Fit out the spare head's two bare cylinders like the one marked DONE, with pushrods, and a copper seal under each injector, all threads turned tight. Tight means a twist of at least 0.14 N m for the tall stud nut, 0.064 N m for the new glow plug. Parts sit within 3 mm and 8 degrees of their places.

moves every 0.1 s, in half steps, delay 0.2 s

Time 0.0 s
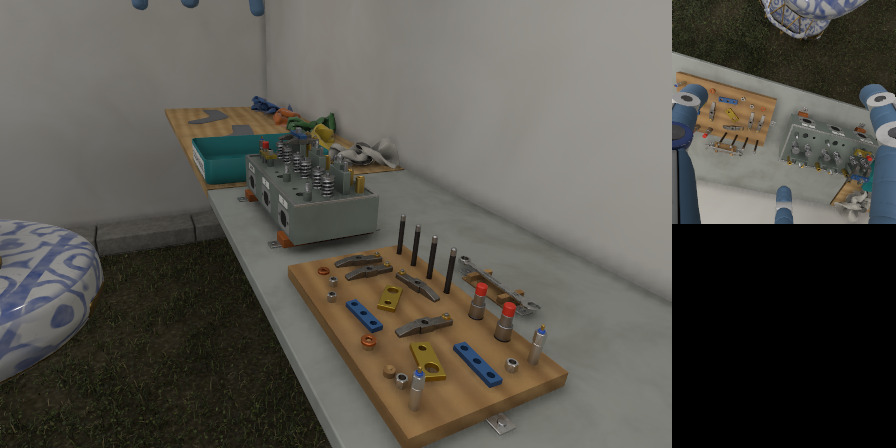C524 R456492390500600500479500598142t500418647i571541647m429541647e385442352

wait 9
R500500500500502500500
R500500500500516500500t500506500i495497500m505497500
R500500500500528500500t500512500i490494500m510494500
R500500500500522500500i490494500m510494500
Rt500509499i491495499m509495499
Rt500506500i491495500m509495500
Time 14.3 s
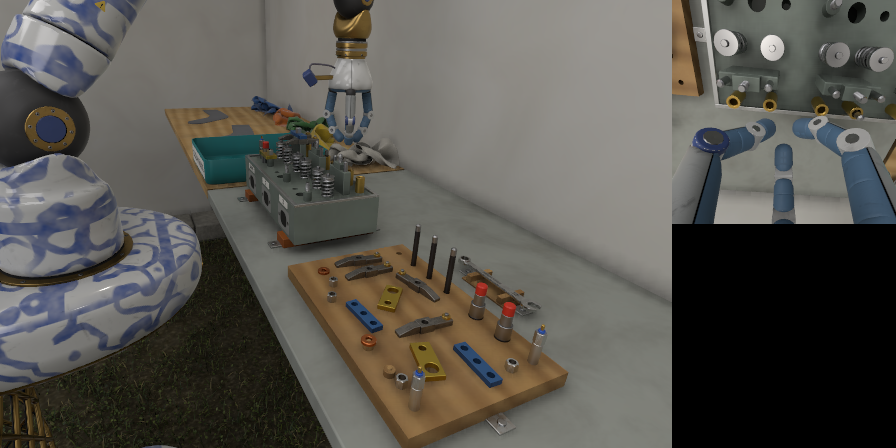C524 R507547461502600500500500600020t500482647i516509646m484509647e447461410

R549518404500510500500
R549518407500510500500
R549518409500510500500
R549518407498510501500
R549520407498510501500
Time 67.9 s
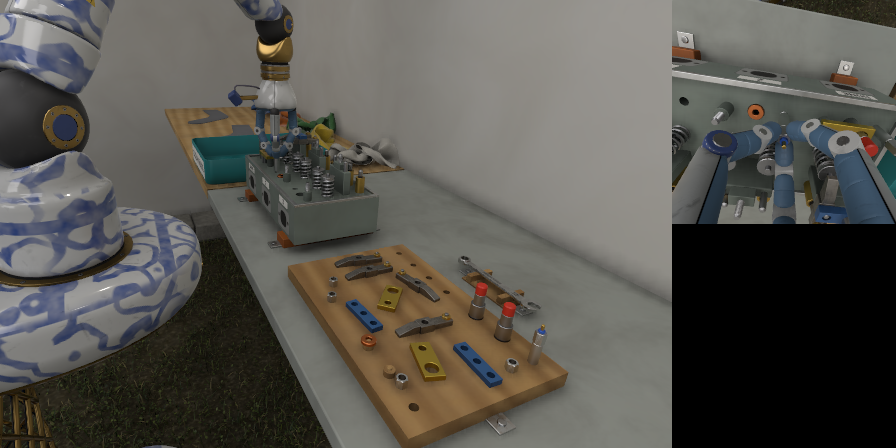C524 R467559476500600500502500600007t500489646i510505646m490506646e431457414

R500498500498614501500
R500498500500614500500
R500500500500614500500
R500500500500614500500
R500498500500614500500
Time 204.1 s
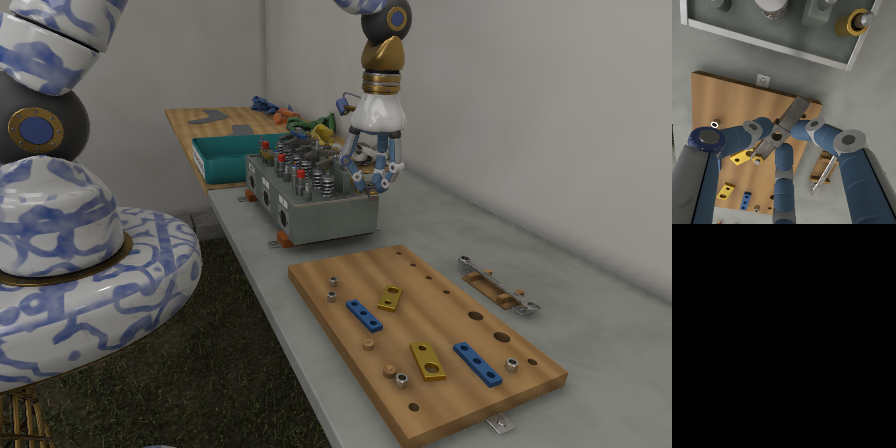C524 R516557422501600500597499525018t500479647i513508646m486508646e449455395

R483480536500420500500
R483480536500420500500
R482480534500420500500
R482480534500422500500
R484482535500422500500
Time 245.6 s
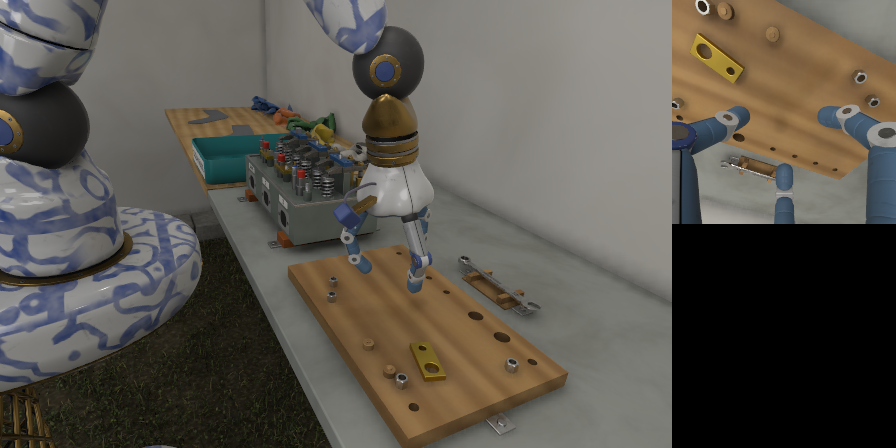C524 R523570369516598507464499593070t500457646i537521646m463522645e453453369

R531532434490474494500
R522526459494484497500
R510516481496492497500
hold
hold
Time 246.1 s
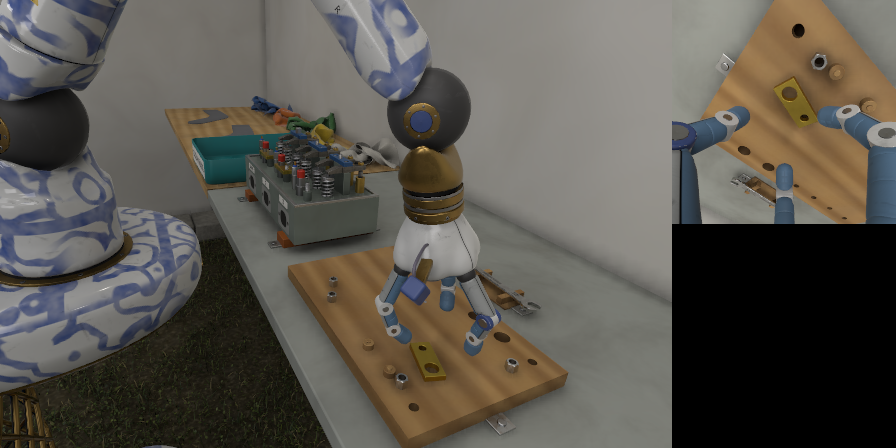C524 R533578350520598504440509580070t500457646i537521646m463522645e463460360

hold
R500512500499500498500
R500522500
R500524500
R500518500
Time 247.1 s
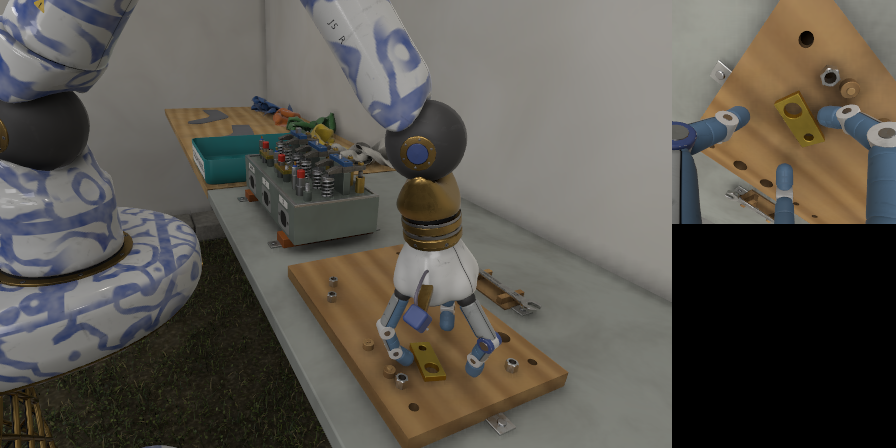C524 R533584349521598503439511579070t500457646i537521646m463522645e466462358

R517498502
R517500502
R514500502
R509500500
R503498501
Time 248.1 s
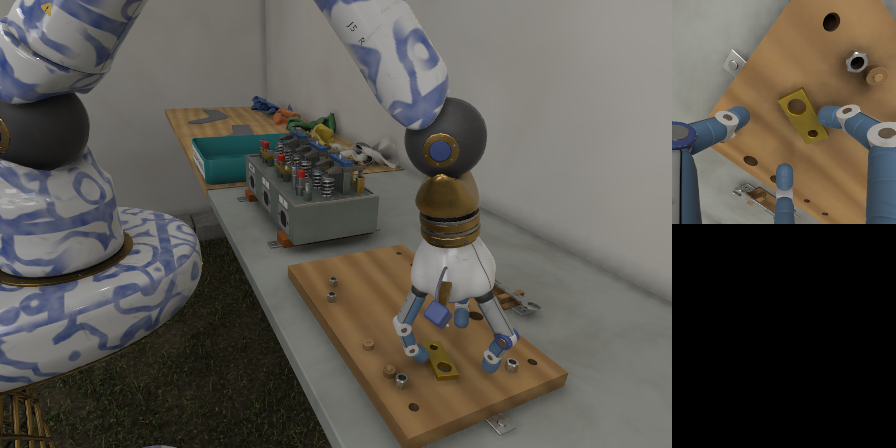C524 R538583350522598503439511579070t500457646i537521646m463522645e468464359

hold
hold
hold
R498498501498530501500t500505494i495497493m505496493
R496498500496564502500t500509491i490495487m510494488
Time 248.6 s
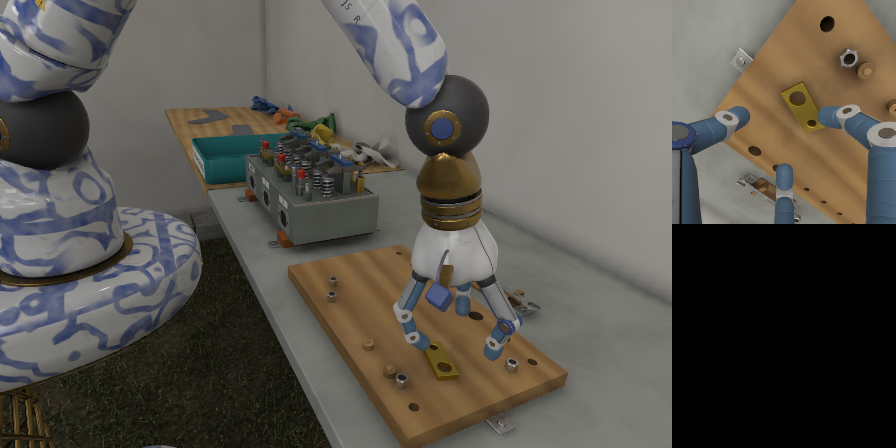C524 R538578350522598503439511579070t500457646i537521646m463522645e466462359

R495498503496578500500t500512488i490494488m510494489
R496498502496578500500t500509495i499499500m501499500
R498496501496578500500t500504499i496497501m504497500
R498496501496578500500t500496502i498499498m501499498e513518577
R496498502495580498500t500498498i498499495
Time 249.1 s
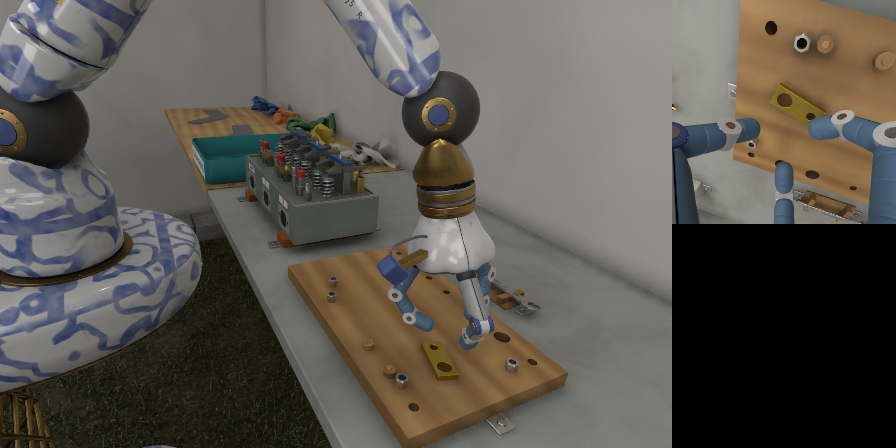C524 R537578349519598489492512599048t500469635i529516636m472517636e467462372

R499498503495578498500t500501496
R498498501495578498500i500500499
R498498501495578498500
R498498501494580497500
R498498501494580497500
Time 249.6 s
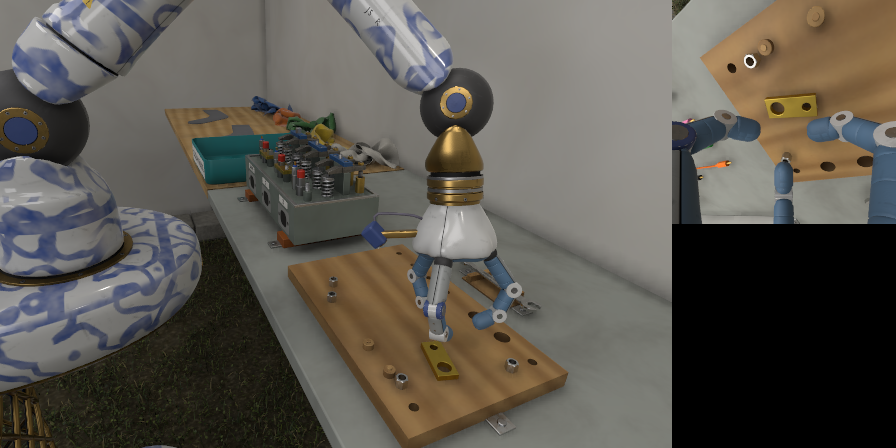C524 R536577350507597476559516579045t500469633i526515633m474515633e470468389

R497498499495578496500
R497498499495578496500
R497498499495578496500e521542523
R497498499495578494500
R497500499495578494500
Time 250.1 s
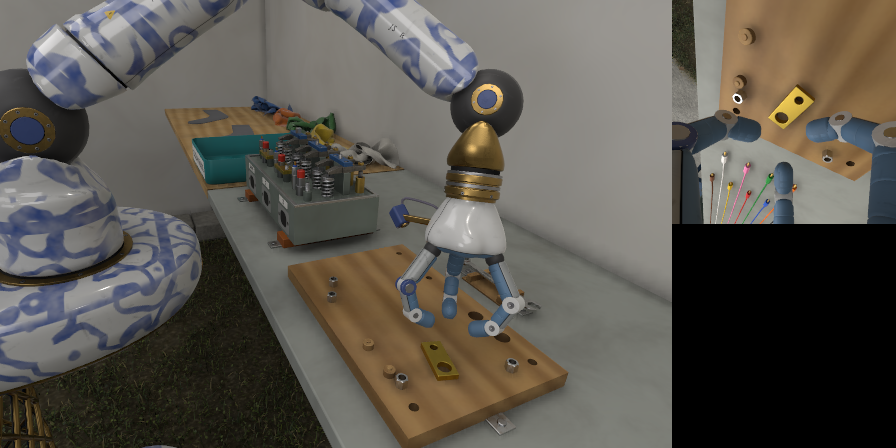C524 R535576350491596472597515519044t500470632i526515633m474515633e475477398

R496500497495578494500
R497500499495576494500
R497500499495576494500
R496500497494578492500
R496502497494578492500e514524497
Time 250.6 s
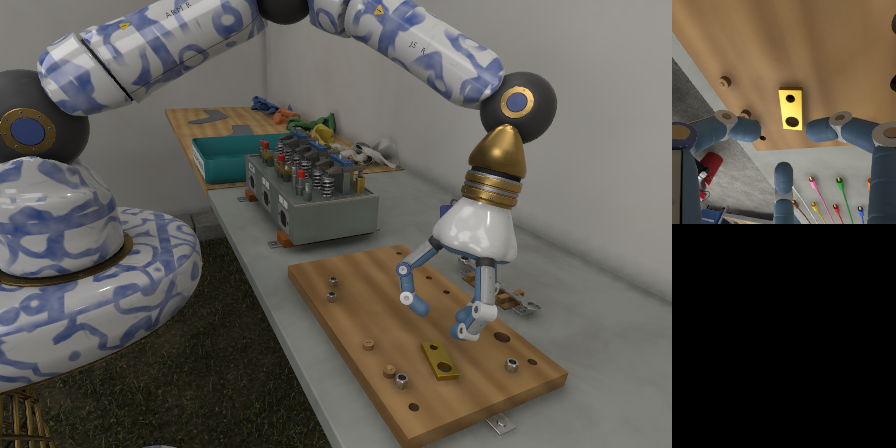C524 R533576350478595478586509451044t500470632i526515633m474515633e480486400

R496502497494578492500
R497502499494578492500
R496502497493578490500
R496504497493578490500
R496504497493576490500e504510503
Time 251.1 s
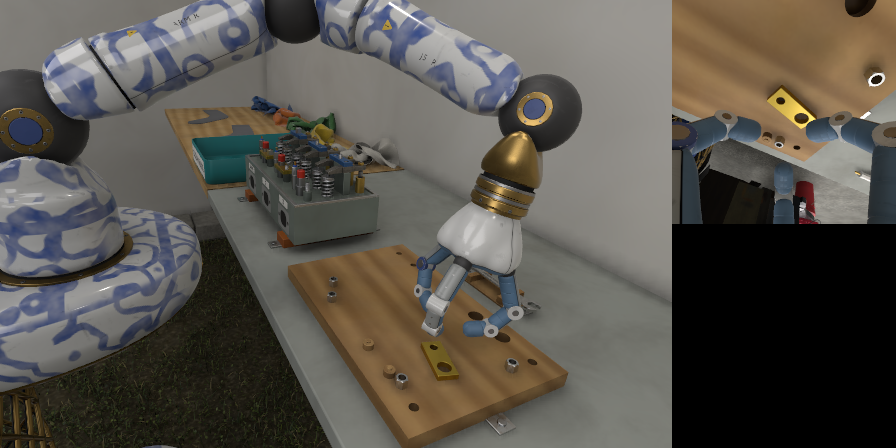C524 R533577350474596490533499405044t500470632i526515633m474515633e484492399

R496502497492576489500
R496504500494576488500
R496504500494576488500
R497504499492576489500e495504516
R497504499492578489500
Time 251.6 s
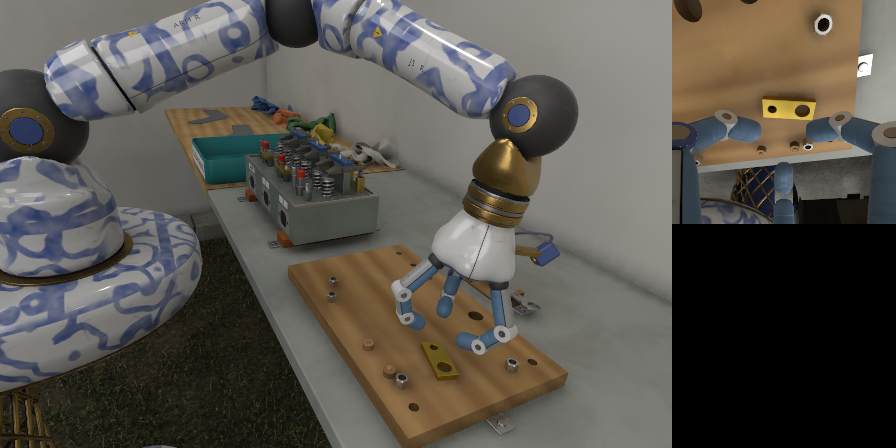C524 R532578349481598501463493407044t500470632i526515633m474515633e484493399

R497504499491578487500
R497504499491576487500e488504529
R496504502491576487500
R498506501493572486500
R497520499495548491500
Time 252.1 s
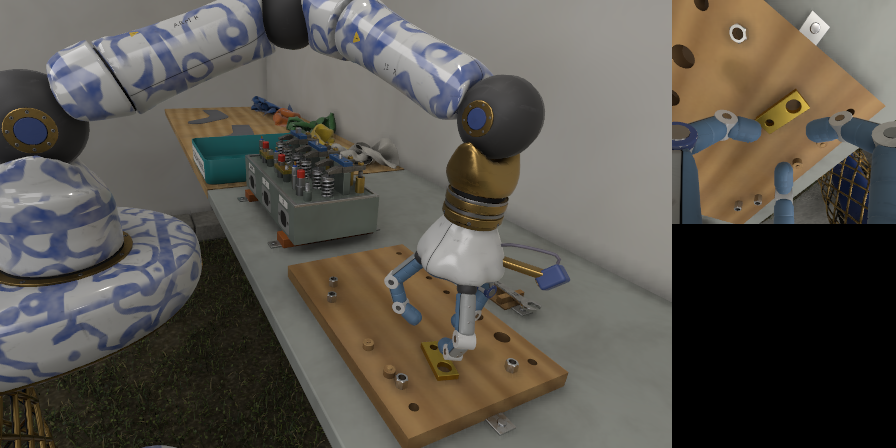C524 R531579349494600502411495454044t500470632i526515633m474515633e482494404

R497534499498522496500e503524514
R497528499497508499500e505520509
Re500506504
hold
hold
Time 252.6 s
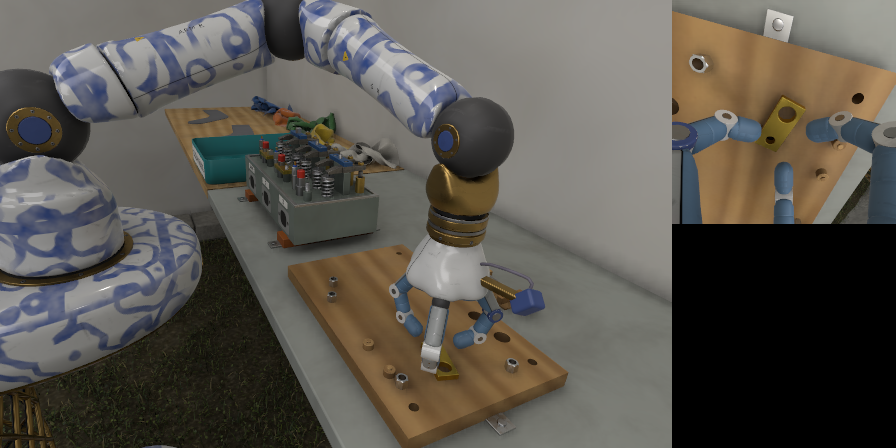C524 R531585349500600500401500484044t500470632i526515633m474515633e482497409

R501512502502498499500
R502524504503498501500
R501526502
R500520500
R499512498
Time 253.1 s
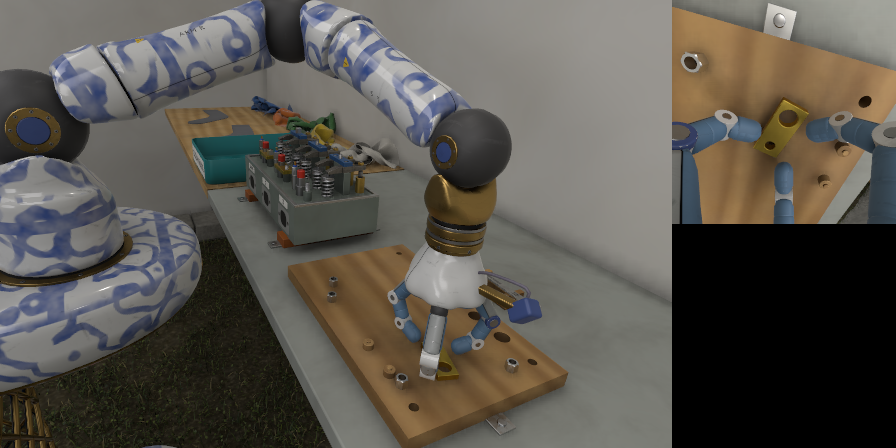C524 R531588350499600501401499483044t500470632i526515633m474515633e482498409

R500506500
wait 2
Rt500503500i496498500m504498500
hold
Ri496498500m504498500
Rt500505500i496498500m504498500
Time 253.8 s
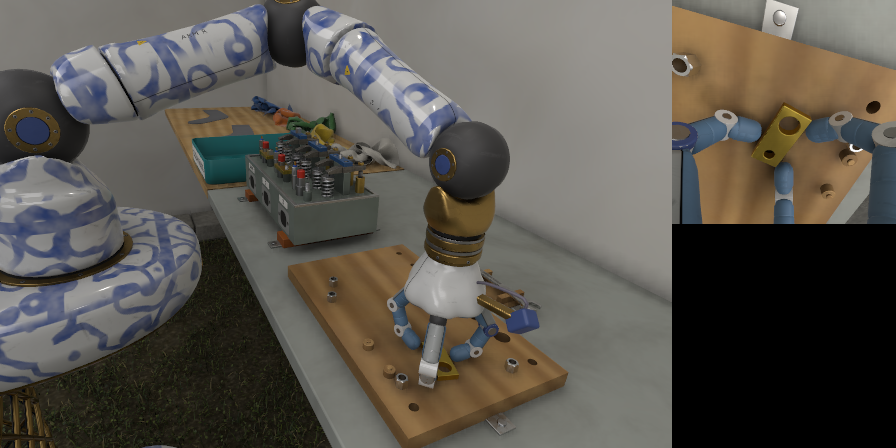C524 R531590350499600501401500483043t500470632i525514632m474515633e483500408

Ri496498500m504497500
Rt500499500i501500500m504497500
Ri501500500m504497500
Rm505497500
Rt500505498i495496497m503497497
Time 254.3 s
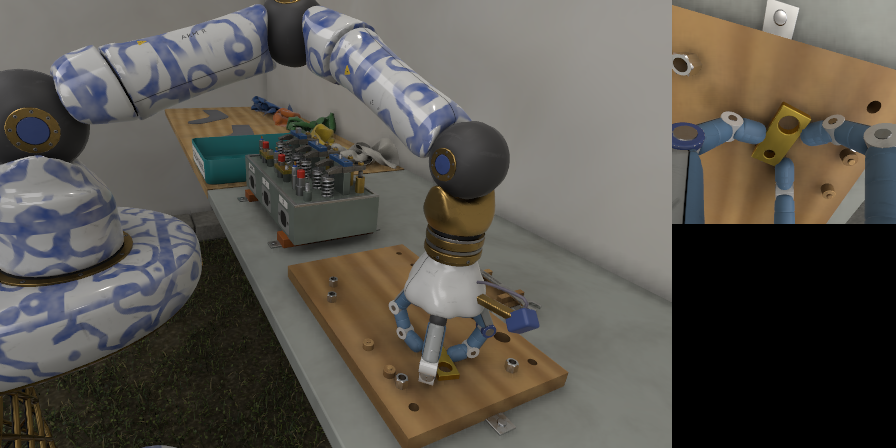C524 R531590350500600501401500483034t500474633i520513633m479513633e483500408

Rt500510496i489493494m507495495
Rt500513494i486492492m510493492
Ri490493494
Rt500513495i494492496m508491494
Rt500512495i495491496m505491496
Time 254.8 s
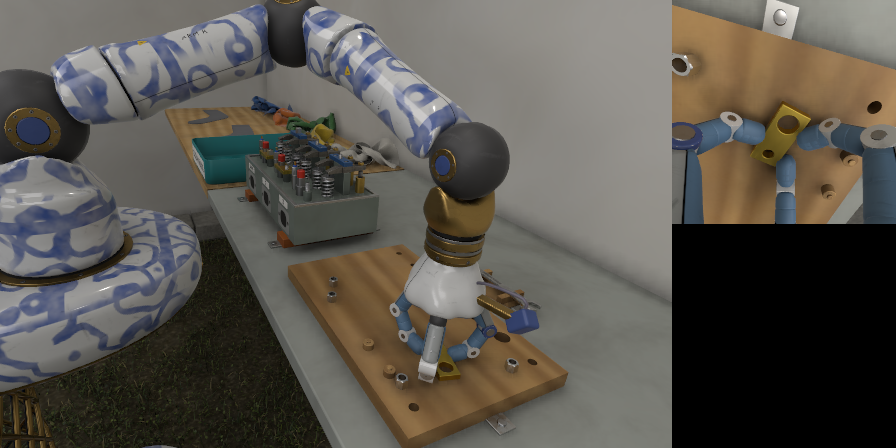C524 R531590350499600501401500483027t500474632i515512630m485511631e483500408

Ri495490496m504491496
hold
Rt500512494i496489495m503490496
R497488504500496500500
R493466513500486500500
R484452531502466499500e471464522
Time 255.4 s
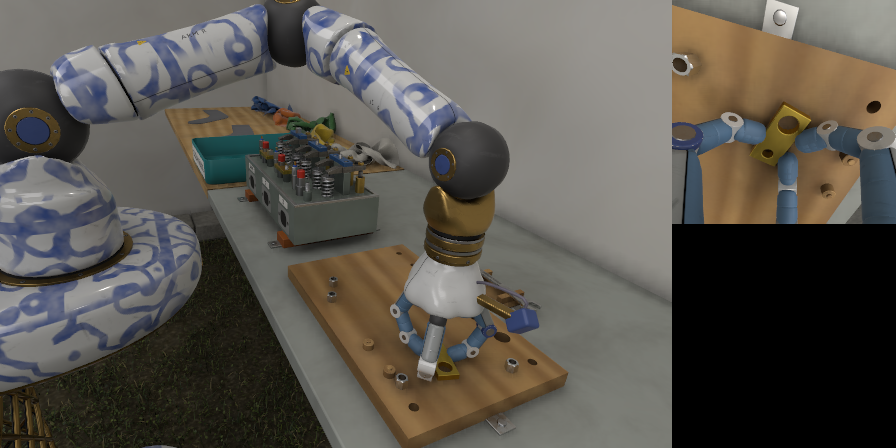C524 R531590350500600501401500483024t500474633i514512631m488511630e483500408

R476452549502442499500t500512493i496489495m502489496e457456534
R469460561500426500500e448452538
R465466568500420500500e442450537
R464470570500420500500t500513493i497489495m501489496
R466472569500420500500
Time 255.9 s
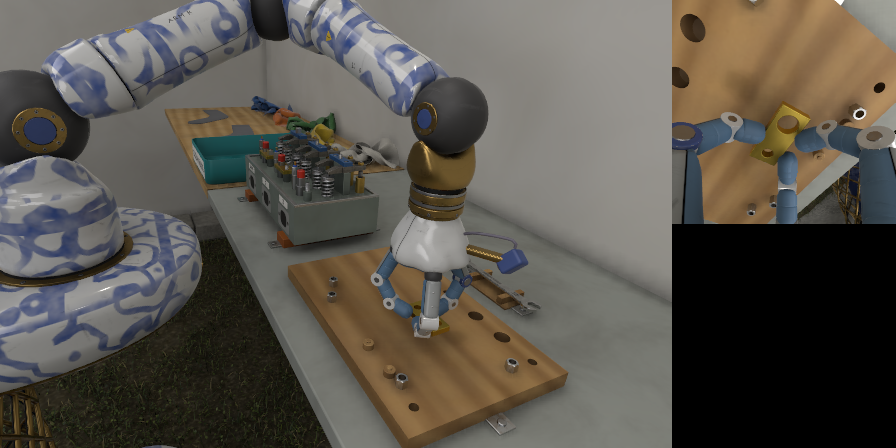C524 R526580359500600501415501447024t500474633i514511631m488511631e474490415

R465474572500420500500
R465474572500420500500i498488495m500489496e436456520
R464474570500420500500e436460515
R464474570501420502500
R464474570501420502500i499488496m499489497
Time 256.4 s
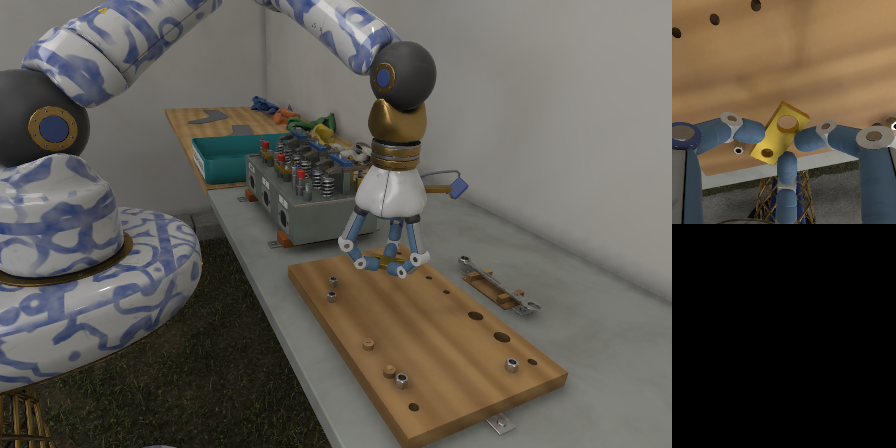C524 R517573378501600501473501404024t500473633i514511631m488510631e457477422

R466472569500420500500
R466472569500420500500
R464474570501420502500e444466488
R464474570501420502500
R465474572500420500500
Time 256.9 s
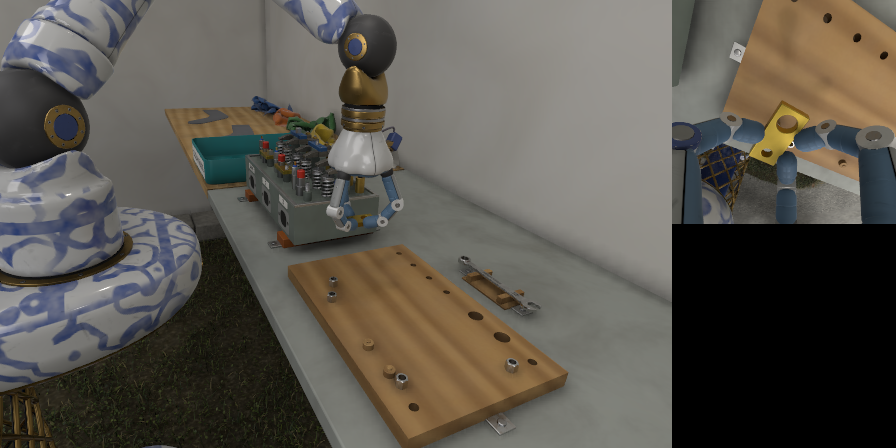C524 R508566397501600500545500411024t500473633i514510631m488510631e440465421

R466474569500422500500
R466474569500422500500
R465472572501420502500e466478477
R465474572501420502500e471482479
R465478572500420500500e476484481
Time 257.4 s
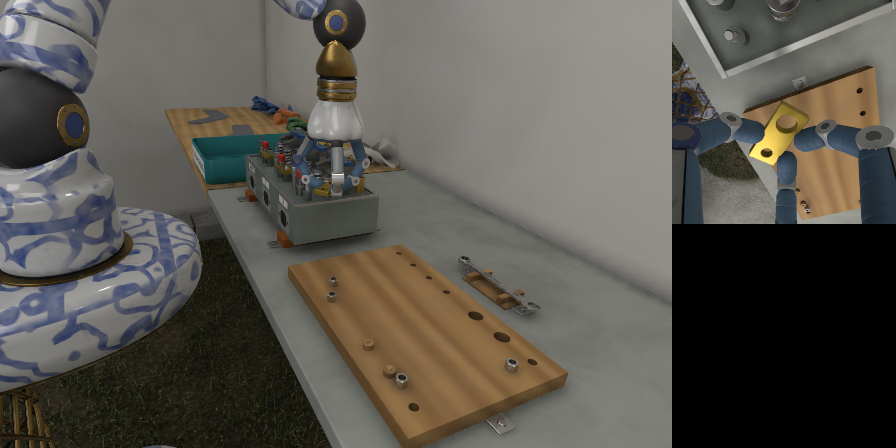C524 R498559415501600500593500464024t500473633i514510631m488510631e427457415

R465482572500420500500e482488482
R468496564501434502500t500514491e489494492
R478514548501456502500e498504505
R487520527500476500500e501506511
R495512512e500502504
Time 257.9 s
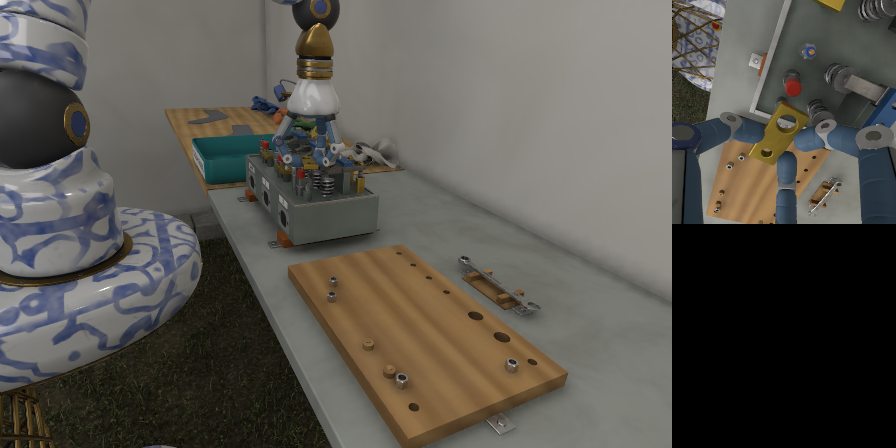C524 R489554434500600500594500534024t500473633i514510631m488510631e421454411

R496502502
hold
hold
R502502499502500499500
R504506498504500498500
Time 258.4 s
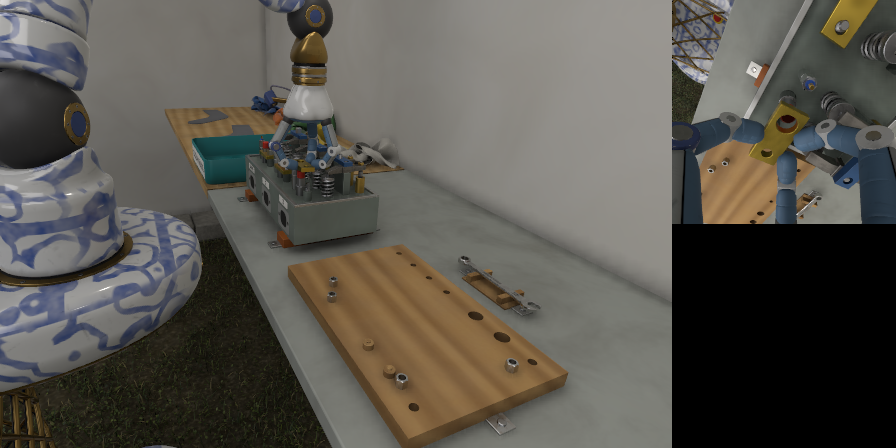C524 R487557438500600500590500544024t500473632i514510631m488510631e421454412

R504508500504500495500
R504508500
R502510499
R500512500
R500512500
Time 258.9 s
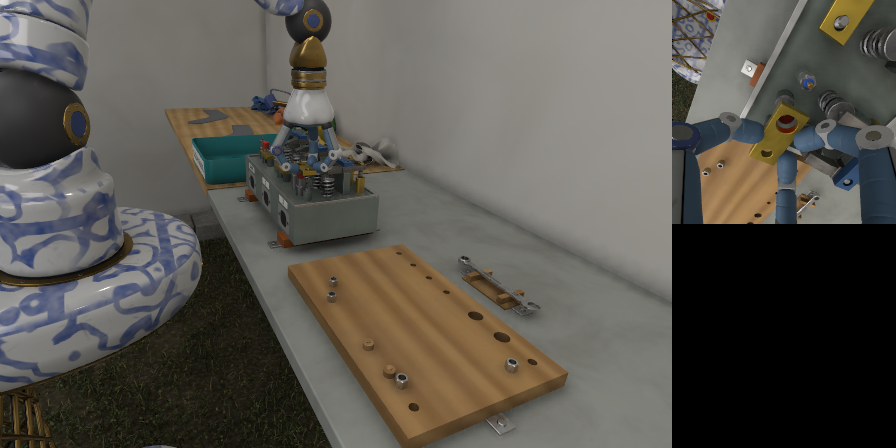C524 R488559438502600502590497544024t500473632i514510631m488510631e421454412

R500510500503498496500
R499510498504500495500
R497510499506500495500
R499510498507500496500
R500510500507500496500
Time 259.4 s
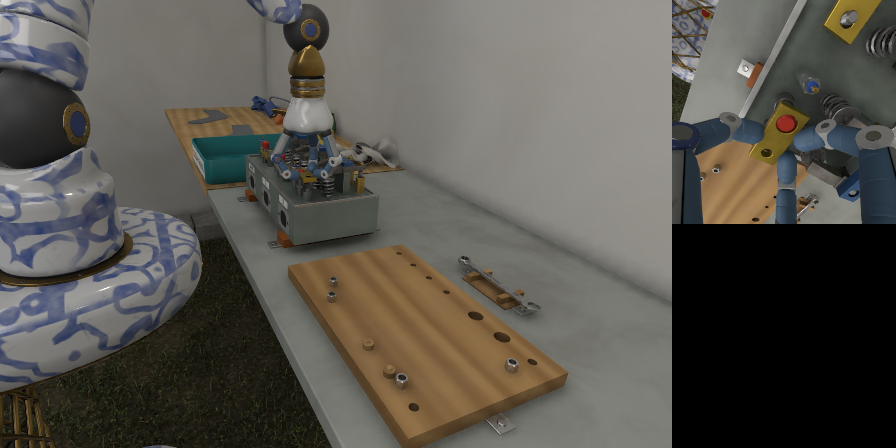C524 R488562438504600504590495544024t500473632i514510631m488510631e421454412

R499512498506500495500
R499512498508500494500
R499508498506500495500
Rm498489498
hold
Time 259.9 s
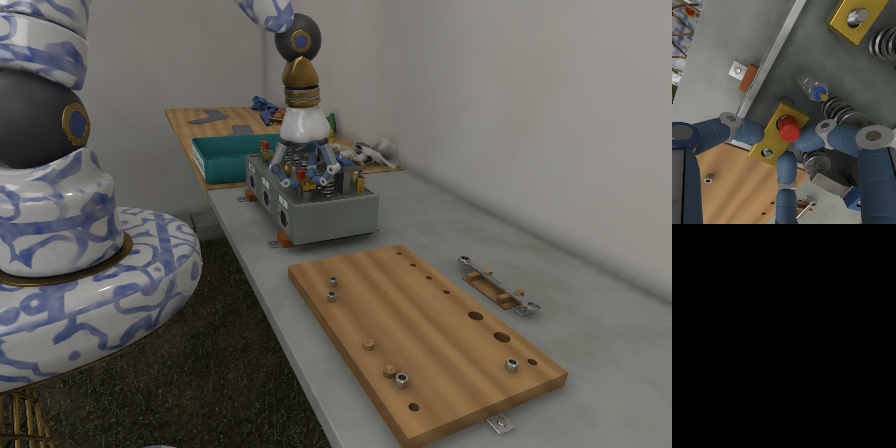C524 R488565438509599510589488543024t500473632i514510631m488510631e422453410

R500500500
hold
Rt500510495i497495498m500496499
Rt500502499i500498500m500498500
Rt500499500i501500500m499500500
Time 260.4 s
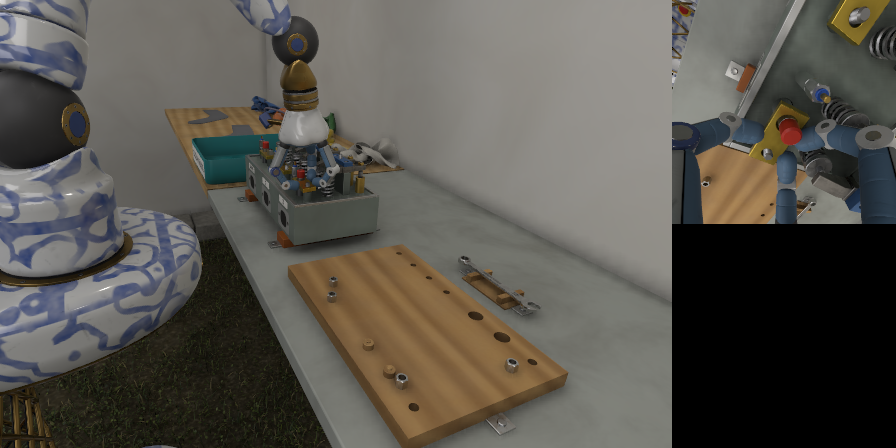C524 R488566438510599511589486543024t500473632i514510631m488510631e422453409

Rt500499502m499500500
hold
Rt500500501i501500500
R500492500
R500472500t500501499
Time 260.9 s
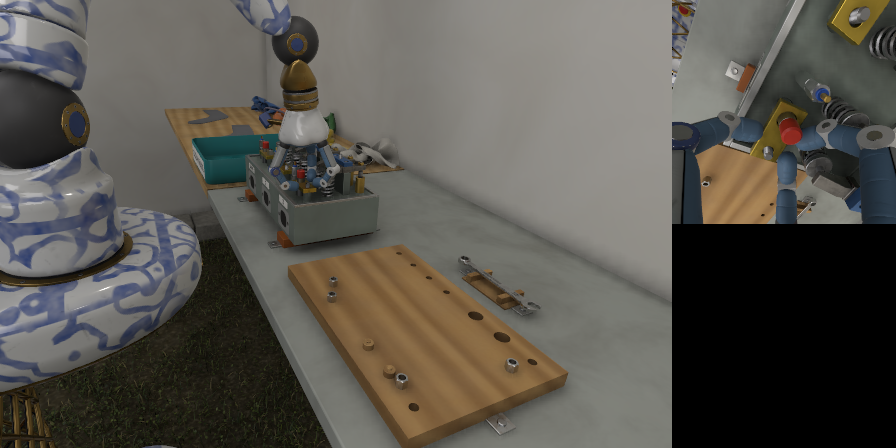C524 R488566438510599511589486543026t500471634i515511631m487511631e422453409

R501456497500498500500e483488480
R501448493496490502500t500499499i505502500m494502500
R502450487491482505500t500498499i507503501m491503501
R508460480489474508500i507503501m491503501
R510472472487470509500t500500499m494502501
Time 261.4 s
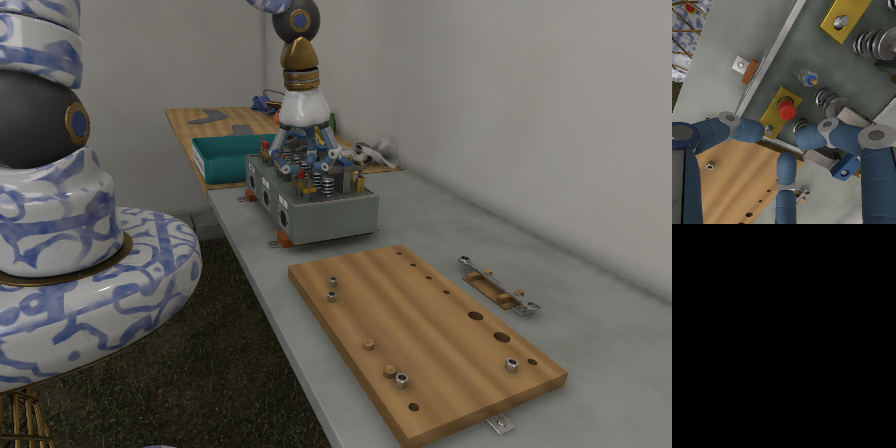C524 R488556437509599510587487548029t500471633i517511632m485511631e419450405

R511484469487470509500t500502500
R509490470489474510500t500503500
R504494482494484505500i501500500m499500500
hold
hold
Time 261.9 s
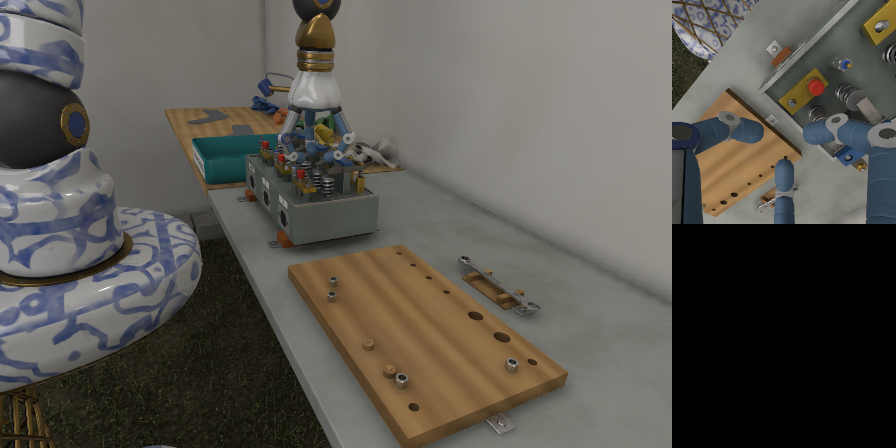C524 R490551429500600501573500568038t500472632i523514632m477514633e423450404

hold
Rt500499501i501500501m499500501
Rt500491507i508504507m492505507
Rt500475515i524514515m476514515
Rt500460514i538522514m462522514
Rt500460508i536521508m464521508
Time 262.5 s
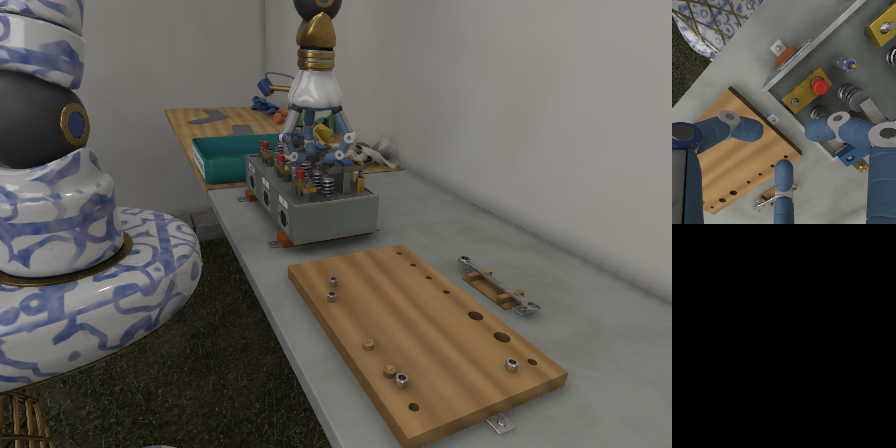C524 R490550429500600500573500569047t500468637i527516637m473516637e423450403

Rt500471501m477513501
Rt500482498i514508498m486508498
Ri507504498m493504498
hold
R503500496500498500500t500507499i498499499m503498499
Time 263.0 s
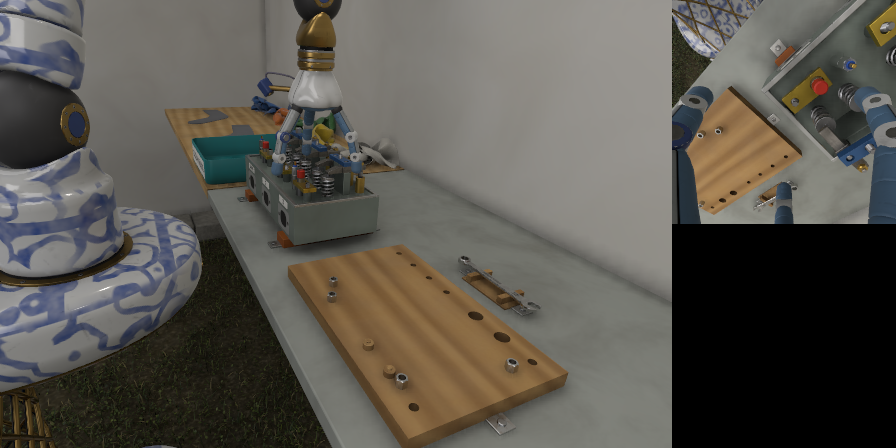C524 R490550429500600500573500569142t500420648i569540648m431540648e423450403

R504498487500494500500t500513500i492495500m508495500
R506500477500488500500t500513500i490494500m510494500
R507506469500482500500t500509500i490494500m510494500
R507514469500476500500t500506500i491495500m509495500
R507518469500474500500t500504500i491495500m509495500
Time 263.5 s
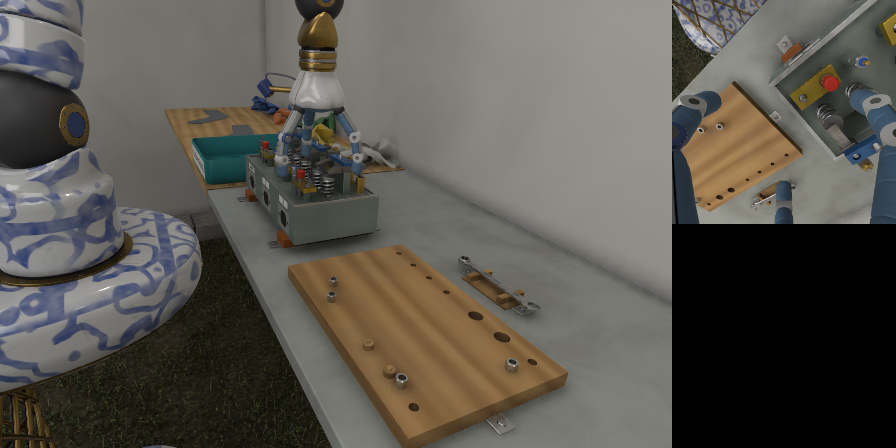C524 R491551426500600501568500573125t500431647i562536647m438536647e423449402

R508518471500474500500t500504500i491495500m509495500
R508518471500476500500t500505500i491495500m509495500
R508520473500476500500t500507500i491495500m509495500
R506520472500476500500t500508500i490494500m510494500
R506520472500474500500t500508500i490494500m510494500
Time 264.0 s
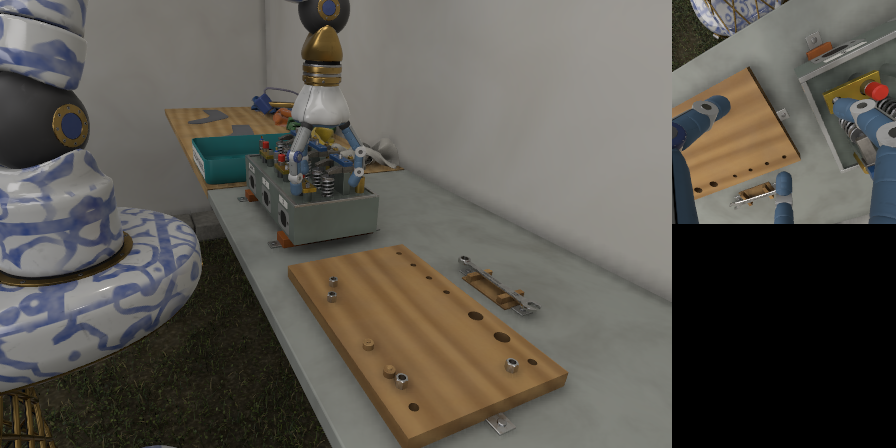C524 R493555418500600501550499587100t500439647i549528647m452528647e427449400

R508520471499474498500t500508500i490494500m510494500
R508522471499476498500t500508500i490494500m510494500
R506520472500476500500t500508500i489494500m511494500e513504504
R507520474500474500500t500510500i489494500m511494500
R507520474500474500500t500512499i489493499m511493499
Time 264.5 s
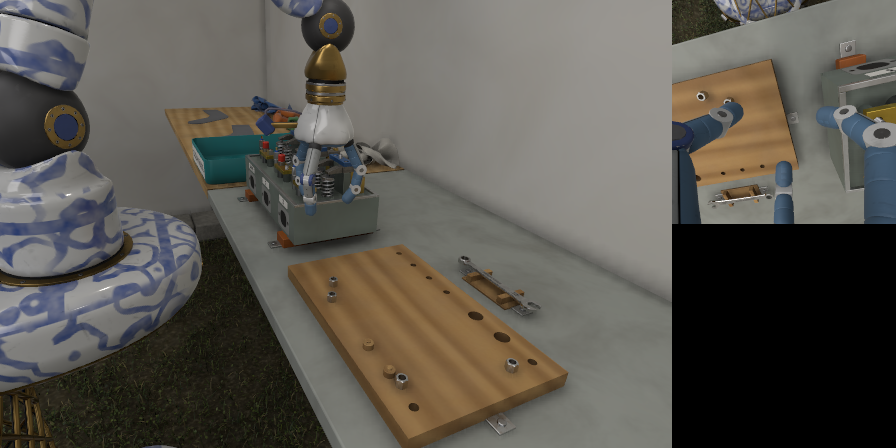C524 R495561411500600501529499596070t500451647i535520647m466520647e431449399

R506520472500476500500t500512500i489493500m511493500
R508520471500476500500t500513500i490494500m510494500
R508522473499474498500t500512500i495498500m505498500
R508522473499474498500t500513500i496498500m504498500
R506520472500476500500t500503499i495497498m505497498
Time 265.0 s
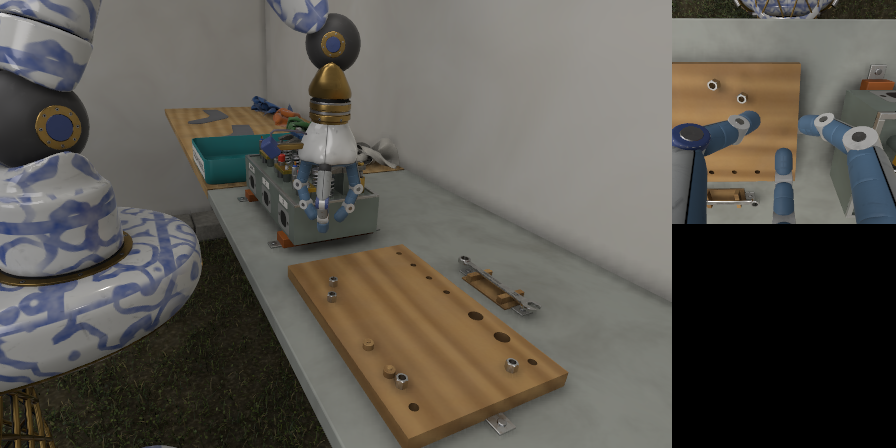C524 R497567403499600501505499600034t500469647i520511647m481511647e435451399

R506520472502476499500t500501500i499499500m501499500
R507522474502474499500t500504500
R507522474500474500500t500508498i494497497m506497497
R507522474500476500500t500501500i501500500m499501500
R507522474499476498500t500501500
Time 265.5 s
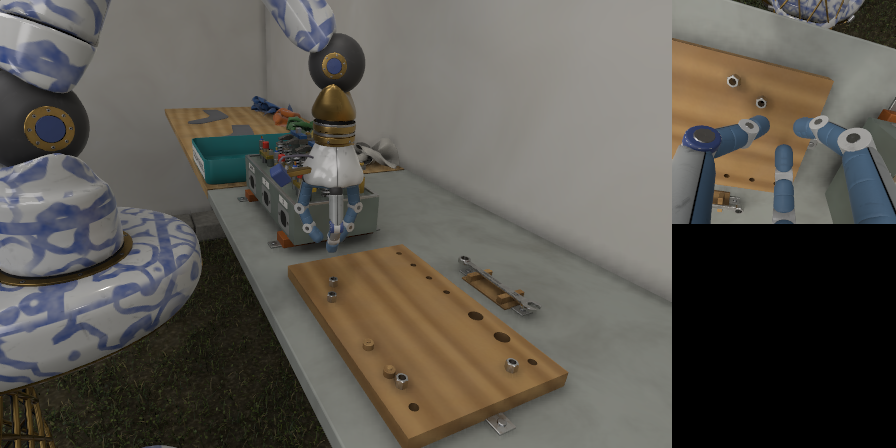C524 R499573396500600501482499598024t500478647i517509647m484509647e441452397

R506524477499476498500
R504526482500480500500m498501501
R503524485500486500500
R502514490
hold
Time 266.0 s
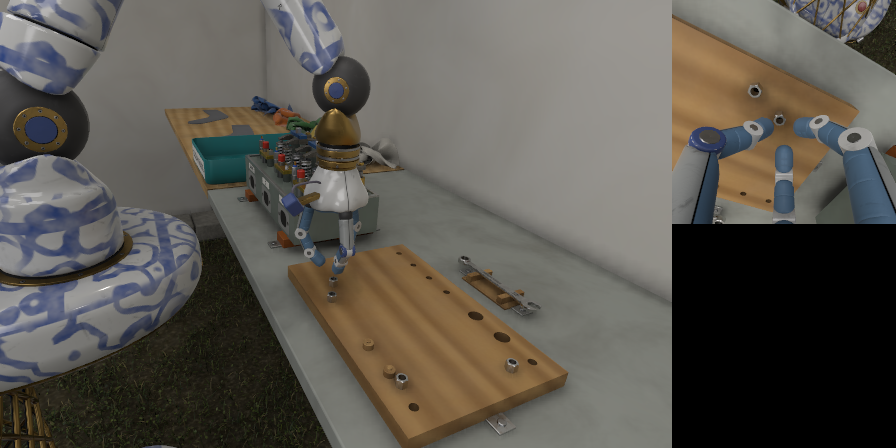C524 R501579391500600501462499593023t500480646i517509646m483510646e448454395

R500500500500500500500
hold
R502502499
R502514499499500498500
R502522499
R501522502e514512513
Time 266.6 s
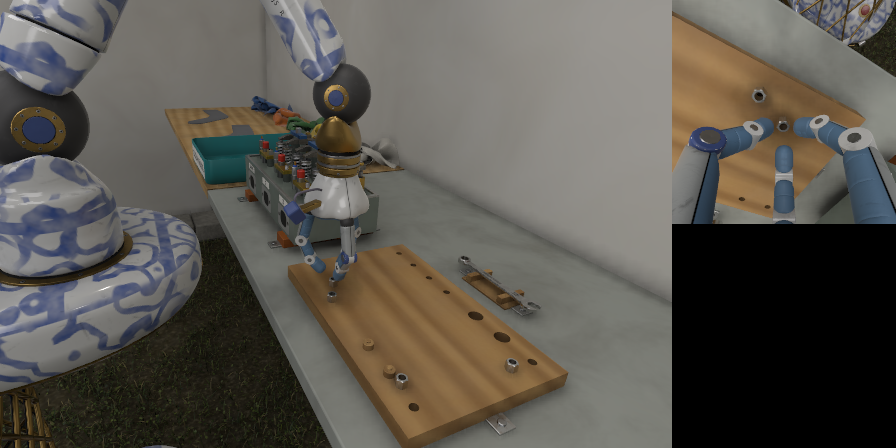C524 R501581390500600501460499592023t500480646i517509646m483510647e449455395

R500516500498498501500
R500510500
R500504500500500500500
R500502500
hold
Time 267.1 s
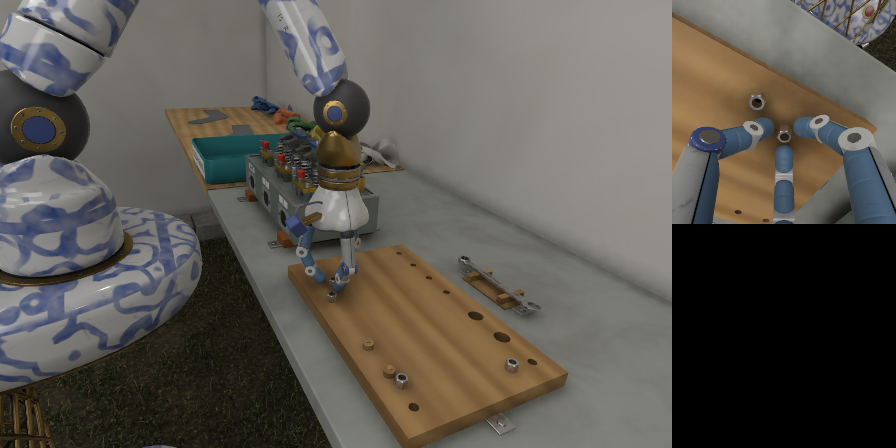C524 R501586390500600500460500592023t500480646i517509646m483510647e453458397

hold
Rt500501500i499500500m501499500
Rt500505500i496498500m504497500
hold
Rt500505500i496498500m505497500
Rt500505500i496498500m505497500
Rt500505500i496498500m505498500
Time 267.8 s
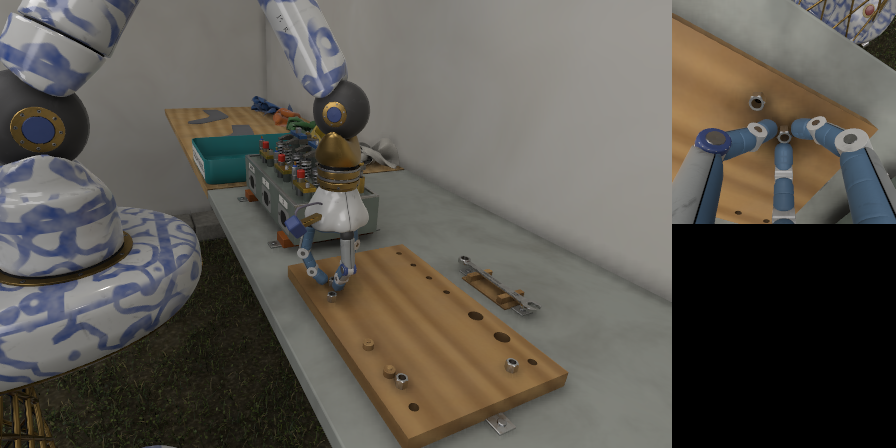C524 R501586390500600500460500592015t500485646i514508646m486508647e453458397

Rt500505500i496498500m505497500
Rt500502499i496498498m505498498
Rt500505497i491495495m509495494
Rt500509494i487492491m513492490
Ri488493492m513493491
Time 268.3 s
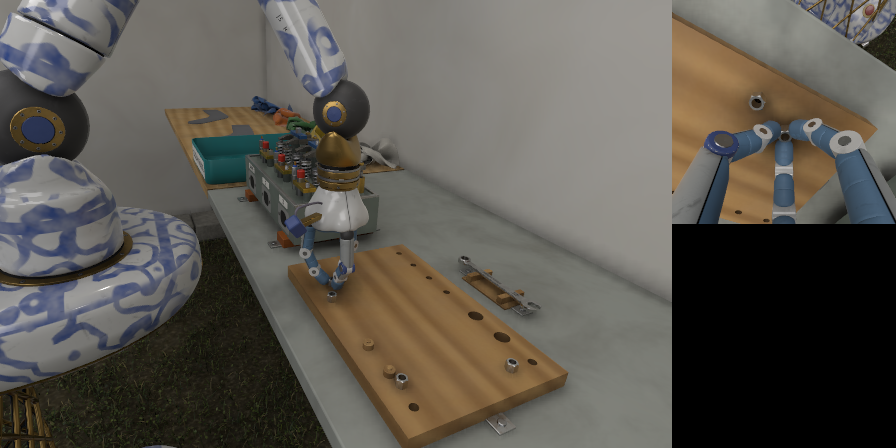C524 R501586390500600500460500592010t500488647i512507647m489506648e453458397

Rm512493493
Ri489494494
hold
hold
R500474500
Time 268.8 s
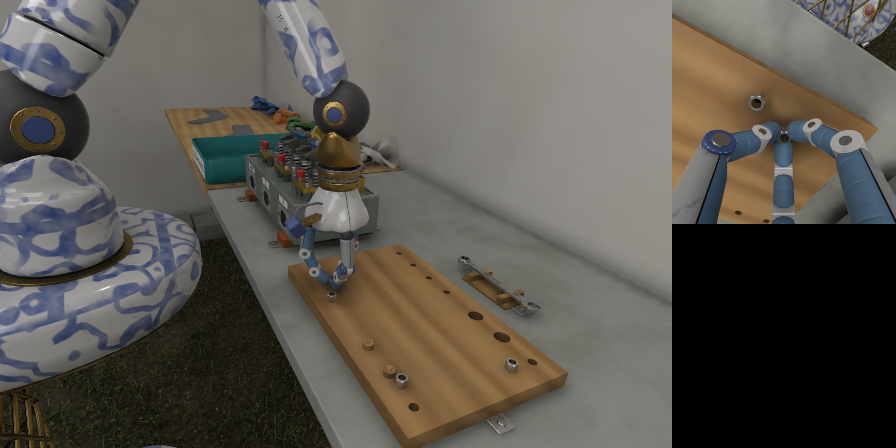C524 R501586390500600500460500592008t500488646i511506646m490505646e453458397

R501446502500496500500
R499420507500480500500
R496408518500464500500
R494410539500454500500
R493422560500448500500
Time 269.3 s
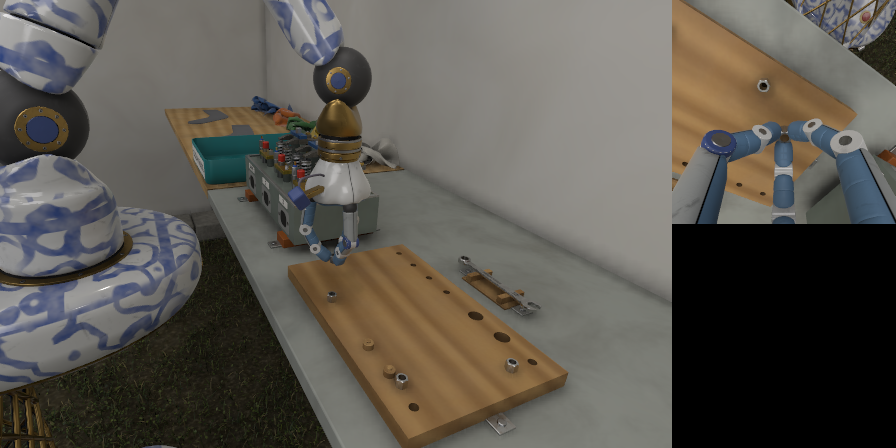C524 R501573391501600500452500587008t500488646i511506646m490505646e446453394

R491442579498446501500
R490458593500446500500
R489470600501444502500
R487474601501446502500e493506526
R487478601500446500500
